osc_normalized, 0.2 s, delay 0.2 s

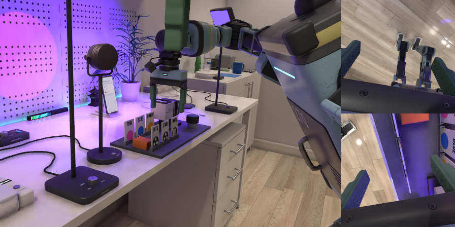R 445 -334 142, -1 0 -100, 92 -38 -1, 94. L 377 221 369, 0 0 -100, 0 -100 0, 110. Base. Camera 341 666 380, 9 -96 -25, -99 -10 5

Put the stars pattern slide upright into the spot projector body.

[0.005, -0.012, -0.130, 0.000, -0.001, 0.005, 0.54, 0.000, 0.000, 0.000, 0.000, 0.000, 0.000, -1.00, 0.000, 0.000, 0.000]
